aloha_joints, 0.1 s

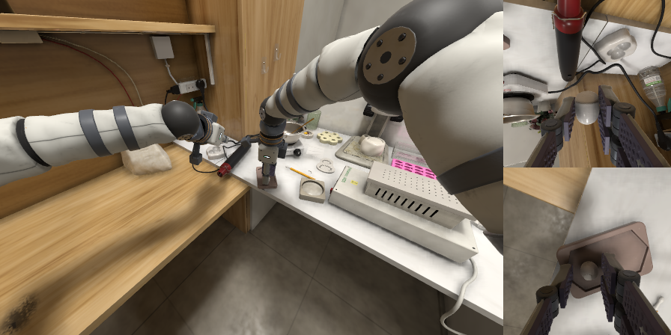R joints 143 -8 11 64 -11 -50 131, 567 -114 791, 14 -1 -99, 91 -39 14, 31. L joints 119 24 84 89 -131 -55 53, 638 32 901, 78 -23 -58, 39 91 17, 24. Torso joints 384. Camera 148 -10 1156, 78 -10 -61, -12 -99 0
[2.075, 0.425, 1.467, 1.559, -2.289, -0.966, 0.932, 0.20, 2.501, -0.137, 0.197, 1.122, -0.184, -0.868, 2.294, 0.25, 0.384]

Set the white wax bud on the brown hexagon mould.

[2.074, 0.424, 1.466, 1.558, -2.289, -0.965, 0.932, 0.18, 2.562, -0.126, 0.216, 1.077, -0.173, -0.988, 2.247, 0.25, 0.384]
